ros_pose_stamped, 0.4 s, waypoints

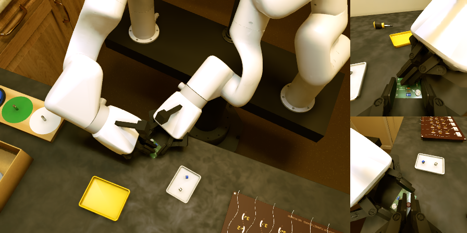R 549 -17 939, -17 72 -67, 97 23 0, 7. L 521 -2 924, 83 -25 -49, -29 -96 0, 49. Camera 777 177 1712, -40 -19 -90, -47 88 2
right_pose: {position: {x: 0.5494, y: -0.0174, z: 0.9386}, orientation: {x: -0.569, y: -0.715, z: -0.253, w: 0.318}}
right_gripper: {position: 0.0071}
left_pose: {position: {x: 0.5208, y: -0.0015, z: 0.9243}, orientation: {x: 0.854, y: -0.128, z: 0.499, w: 0.075}}
left_gripper: {position: 0.0489}

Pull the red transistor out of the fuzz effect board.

right_pose: {position: {x: 0.5493, y: -0.0174, z: 0.9431}, orientation: {x: -0.569, y: -0.715, z: -0.252, w: 0.318}}
right_gripper: {position: 0.0000}
left_pose: {position: {x: 0.5199, y: -0.0015, z: 0.9175}, orientation: {x: 0.857, y: -0.128, z: 0.494, w: 0.075}}
left_gripper: {position: 0.0400}
